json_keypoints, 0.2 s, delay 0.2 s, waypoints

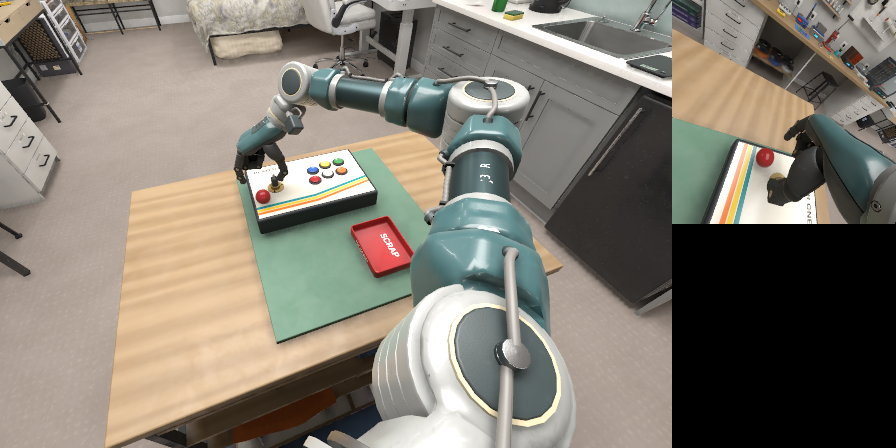R 532 -427 125, -1 4 -100, 78 63 2, 44, tips 15 7 120, 15 90 125, 6 43 74, -10 41 66, -21 39 59. Head -56 47. Camera 97 -72 557, 37 -56 -74, -83 -55 0
{"arm": {"points": [533.3, -431.9, 244.9, 507.5, -447.3, 124.3, 557.4, -406.9, 125.6], "thumb": [14.9, 7.2, 120.5], "index": [15.1, 89.6, 125.4], "middle": [5.9, 43.3, 74.2], "ring": [-9.7, 40.6, 65.9], "little": [-21.2, 38.8, 59.3]}, "head": [-0.985, 0.824]}

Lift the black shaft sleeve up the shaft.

{"arm": {"points": [536.4, -450.6, 243.8, 517.1, -448.1, 123.7, 553.5, -432.5, 124.7], "thumb": [16.9, 24.3, 106.1], "index": [16.8, 71.8, 107.5], "middle": [6.1, 43.3, 74.8], "ring": [-9.7, 40.6, 66.1], "little": [-21.0, 38.8, 59.2]}, "head": [-0.982, 0.824]}
